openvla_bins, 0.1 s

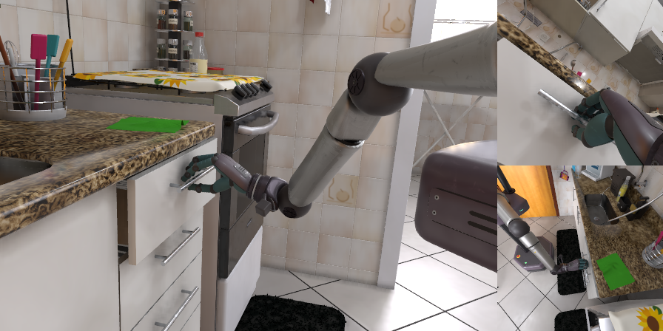R -130 36 998, -90 30 32, -35 -93 -12, 8, tips 16 36 124, 26 59 126, 4 60 125, -13 61 122, -27 64 109. Camera 365, 5 -97 -25

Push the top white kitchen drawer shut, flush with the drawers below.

123 127 129 128 128 128 24 128 128 128 128 128 128 128 128 128 128 128 128 128 128 128
